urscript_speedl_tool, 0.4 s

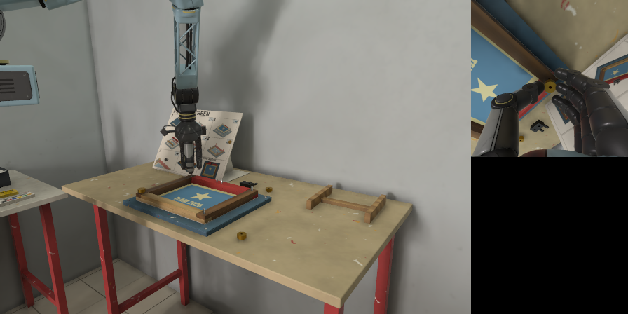R -179 350 1259, 0 100 8, -5 -8 100, 20, tips 0 -22 176, 30 17 178, 0 22 179, -30 16 178. Camera 433, -1 25 97, 100 2 0

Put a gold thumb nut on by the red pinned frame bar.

speedl(in_tool([0.000, -0.001, 0.011, 0.00, 0.00, 0.00]), a=5)
rq_move(246)
set_thumb([0.000, 0.000, 0.000])
set_index([0.000, 0.000, 0.000])
set_middle([0.000, 0.003, 0.001])
set_ring([0.000, 0.003, 0.001])
